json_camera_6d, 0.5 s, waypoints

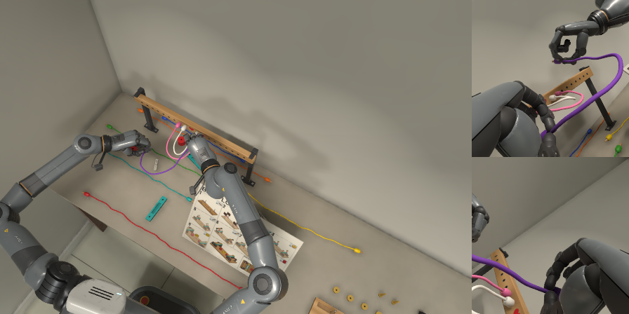R -153 -60 1264, -21 -39 90, -40 -80 -44, 0, tips 17 34 108, 24 50 109, 6 45 63, -14 43 56. L -336 -24 1338, 55 33 77, -76 58 29, 0, tips 17 -36 108, 24 -51 109, 6 -44 70, -13 -41 62. Base. Camera 1465, 7 -45 -89
{"right": {"position": [-0.153, -0.060, 1.264], "rotation": [-0.891, 0.454, -0.012, -0.403, -0.801, -0.443], "gripper": 0.000, "thumb": [0.017, 0.034, 0.108], "index": [0.024, 0.050, 0.109], "middle": [0.006, 0.045, 0.063], "ring": [-0.014, 0.043, 0.056]}, "left": {"position": [-0.336, -0.024, 1.338], "rotation": [0.347, 0.745, -0.569, -0.763, 0.577, 0.291], "gripper": 0.000, "thumb": [0.017, -0.036, 0.108], "index": [0.024, -0.051, 0.109], "middle": [0.006, -0.044, 0.070], "ring": [-0.013, -0.041, 0.062]}, "base": [0.000, 0.000, 0.000]}

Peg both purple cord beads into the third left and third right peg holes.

{"right": {"position": [-0.135, -0.048, 1.321], "rotation": [-0.875, 0.474, -0.100, -0.433, -0.857, -0.277], "gripper": 0.000, "thumb": [0.018, 0.043, 0.104], "index": [0.024, 0.044, 0.105], "middle": [0.006, 0.045, 0.063], "ring": [-0.013, 0.043, 0.056]}, "left": {"position": [-0.287, -0.092, 1.357], "rotation": [0.176, 0.937, -0.302, -0.843, 0.302, 0.445], "gripper": 0.000, "thumb": [0.018, -0.040, 0.106], "index": [0.024, -0.047, 0.107], "middle": [0.006, -0.044, 0.070], "ring": [-0.013, -0.041, 0.063]}, "base": [0.000, 0.000, 0.000]}
